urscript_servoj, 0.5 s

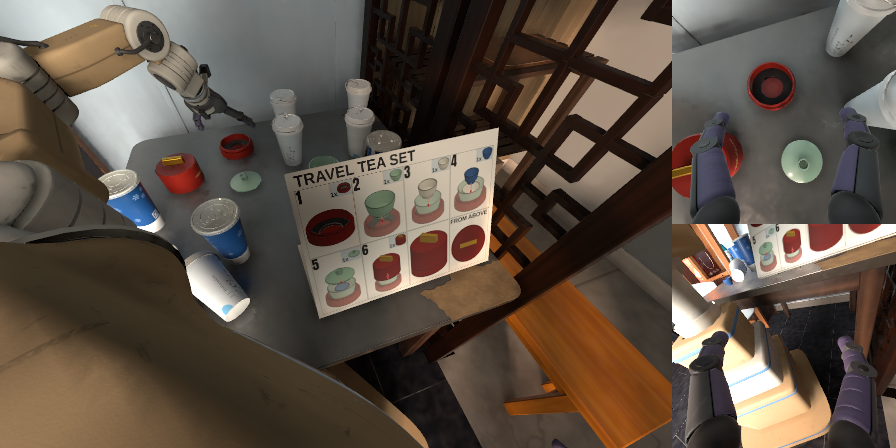R joints -19 55 -1 101 -64 37 119, 219 -240 779, 11 95 -28, 89 -22 -40, 126, tips 0 -74 146, 0 74 147. L joints 102 85 -95 76 -65 -17 -152, 415 712 903, 43 35 -83, 64 -77 1, 126, tips 0 74 146, 0 -74 147. Torso joints 425. Base. Camera 85 48 1288, 49 39 -78, 62 -78 0
servoj([-0.3232, 0.9576, -0.0248, 1.7634, -1.1247, 0.6464, 2.0854]) # right
rq_move(0) # right
set_thumb([0.000, -0.074, 0.146]) # right
set_index([0.000, 0.074, 0.147]) # right
servoj([1.7844, 1.4749, -1.6585, 1.3326, -1.1273, -0.2925, -2.6613]) # left
rq_move(0) # left
set_thumb([0.000, 0.074, 0.146]) # left
set_index([0.000, -0.074, 0.147]) # left
set_torso([0.425])
set_base([0.000, 0.000, 0.0000])

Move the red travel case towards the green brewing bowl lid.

servoj([-0.3263, 0.9590, -0.0237, 1.7660, -1.1223, 0.6470, 2.0859]) # right
servoj([1.6531, 1.2067, -1.9101, 0.8421, -0.7498, -0.1494, -2.6029]) # left
set_thumb([0.000, 0.075, 0.146]) # left
set_base([0.000, 0.000, 0.0004])
